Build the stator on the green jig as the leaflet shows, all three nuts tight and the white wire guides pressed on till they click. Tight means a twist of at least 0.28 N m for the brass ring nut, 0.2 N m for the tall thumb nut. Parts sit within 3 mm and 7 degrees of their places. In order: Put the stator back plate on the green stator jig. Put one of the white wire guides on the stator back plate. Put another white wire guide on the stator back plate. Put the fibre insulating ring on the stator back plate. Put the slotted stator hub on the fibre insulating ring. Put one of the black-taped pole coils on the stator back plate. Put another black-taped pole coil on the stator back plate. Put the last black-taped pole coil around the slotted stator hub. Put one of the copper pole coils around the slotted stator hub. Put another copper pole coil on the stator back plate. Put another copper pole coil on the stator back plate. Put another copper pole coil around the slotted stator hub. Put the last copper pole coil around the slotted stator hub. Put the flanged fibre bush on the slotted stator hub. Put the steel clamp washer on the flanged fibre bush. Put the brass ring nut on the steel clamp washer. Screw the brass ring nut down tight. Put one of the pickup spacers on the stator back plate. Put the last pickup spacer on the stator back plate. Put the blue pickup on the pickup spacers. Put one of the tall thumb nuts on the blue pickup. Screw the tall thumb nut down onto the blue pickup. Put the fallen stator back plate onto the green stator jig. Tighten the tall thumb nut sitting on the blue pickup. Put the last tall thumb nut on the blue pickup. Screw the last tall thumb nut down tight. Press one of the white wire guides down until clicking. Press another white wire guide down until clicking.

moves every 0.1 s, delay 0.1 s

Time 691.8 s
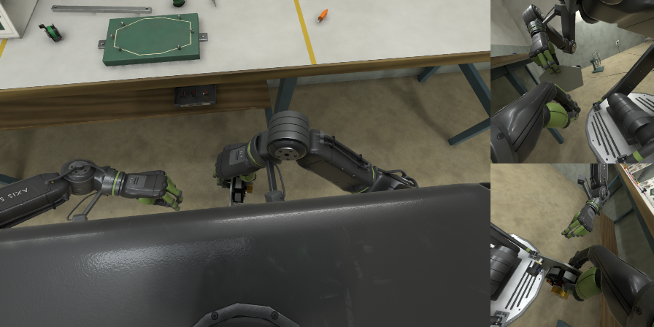C569 R496628288508600495401509506026t516526624i524567625m507567625r490543556l478542551e580616276 L454645280545586478411542483000t515456624i524450625m506450624r490457556l478458551e372574242 E494569

R500477501e499480502 L500479500e500480500
R500476500e498480502 L501479500e500480500
R501475500e498480502 L501479500e500480500
R501475500e499479502 L501478500e500479500
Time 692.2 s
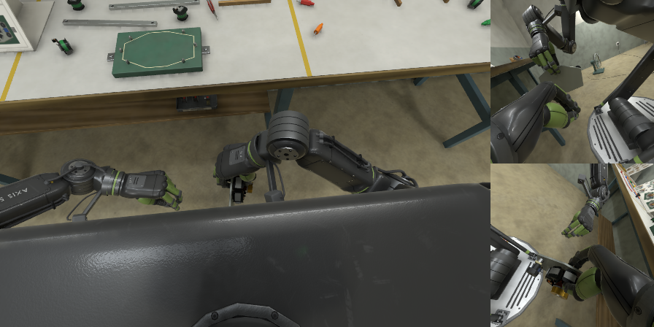C569 R496628288509599495401509506026t516526624i524567625m507567625r490543556l478542551e580616276 L453646280545586477411542483000t515456624i524450625m506450624r490457556l478458551e372574242 E494569

R501476500e499479502 L501478500e500479500
R500477500e499480501 L501479500e500480500
R500476500e498479502 L500479500e500480500
R500475500e498479502 L500478500e500479500
